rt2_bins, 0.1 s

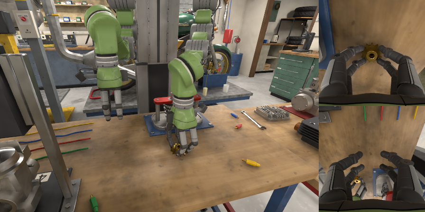R 429 -274 121, 0 0 -100, -100 1 0, 40, tips 19 -28 146, 18 28 147, -18 28 146, -18 -28 147. L 525 -75 18, 1 0 -100, 98 18 1, 33, tips 19 23 146, 18 -26 146, -18 -22 146, -18 21 146. Base. Camera 909 -245 363, -87 22 -43, 25 97 0

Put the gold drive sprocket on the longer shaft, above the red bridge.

0 128 128 128 128 128 128 173 128 128 128 128 128 128 128 128 128 128 128 128 126 128 134 128 128 128 219 128 127 127 128 129 127 128 129 127 128 127 127 128 128 128
